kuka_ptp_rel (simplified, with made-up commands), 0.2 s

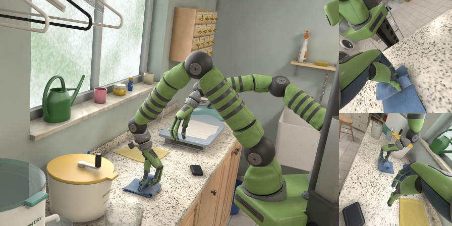R joints -28 69 34 63 -14 51 -58, 508 343 176, -1 3 -100, -33 94 3, 36, tips 15 15 147, 23 67 143, 6 67 144. L joints 37 22 -12 112 -10 60 -173, 326 572 44, 10 12 -99, 68 72 16, 11, tips 13 -16 147, 17 -43 144, 6 -43 145. Torso joints 510. Camera -1034 1167 792, 86 -42 -28, -41 -91 11

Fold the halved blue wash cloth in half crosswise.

L: PTP_REL {A1 0.08, A2 0.53, A3 0.00, A4 -0.38, A5 0.09, A6 -0.16, A7 -0.09}
L: GRIP(0.1)
